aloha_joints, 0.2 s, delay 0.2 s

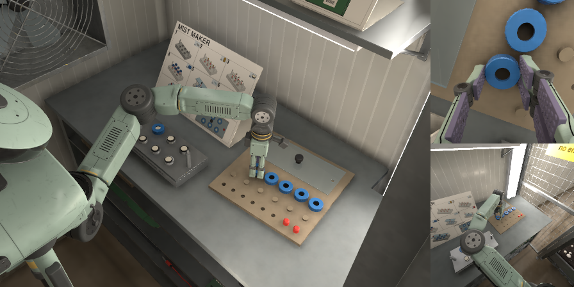R joints -26 110 92 83 70 91 2, 774 -162 37, 0 0 -100, -84 -54 0, 42. Torso joints 576. Camera 33 -721 1074, 49 50 -71, 71 -70 0
[-0.457, 1.921, 1.608, 1.441, 1.219, 1.581, 0.026, 0.35, 0.576]

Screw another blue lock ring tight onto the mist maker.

[-0.540, 1.990, 1.508, 1.457, 1.159, 1.674, -0.103, 0.31, 0.575]
